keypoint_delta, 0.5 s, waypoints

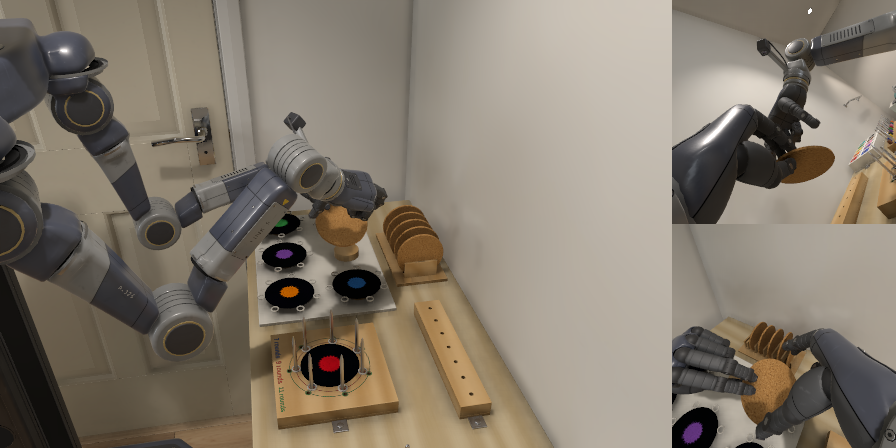R 3 491 902, -17 83 53, 94 -2 34, 96, tips 16 -12 123, 24 104 125, 6 106 125, -10 40 66, -21 39 60. L -27 506 944, 55 39 -74, -6 90 43, 1, tips 15 -37 124, 24 -53 126, 7 -53 125, -11 -42 56, -22 -41 51. Base. Camera 704, -1 50 86, 100 3 0

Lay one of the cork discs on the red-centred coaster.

R490532516507501508508491504t500500500i500502500m500500500l500500500 L500500500501496498500505501t502492498i499504498m500503499r500500500l500500500 B500500500
